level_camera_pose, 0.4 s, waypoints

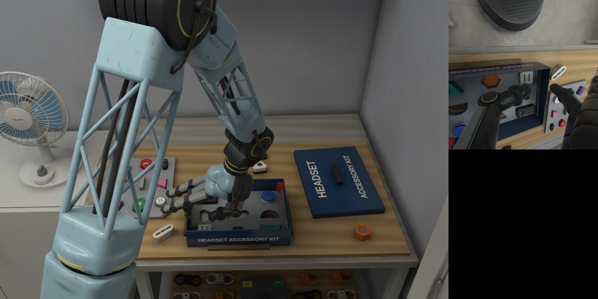R -51 847 781, -32 95 1, -95 -32 6, 39, tips 0 4 168, 30 126 156, 0 66 178, -30 123 159. Base. Camera 943, -2 63 78, 100 3 0
R487712445468595501405468506039t500500500i500500500m500500500r500500500 B500500500

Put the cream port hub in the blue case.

R470705446477597500414479546039t500500499r500504496
